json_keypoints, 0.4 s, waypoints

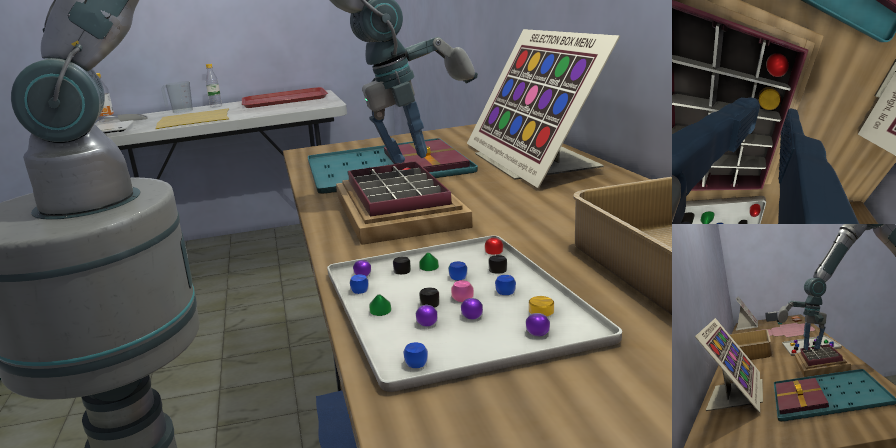R 610 -122 99, 22 -7 -97, 92 -32 23, 28. Base. Camera -7 -1086 376, 39 86 -33, 89 -44 -11
{"arm": {"points": [584.1, -113.1, 215.5, 588.4, -114.5, 93.2, 632.3, -129.6, 104.3]}, "base": [0.0, 0.0, 0.000]}

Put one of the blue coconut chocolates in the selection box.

{"arm": {"points": [527.6, -247.5, 227.4, 529.9, -248.2, 104.7, 577.5, -264.6, 116.6]}, "base": [0.0, 0.2, 0.000]}
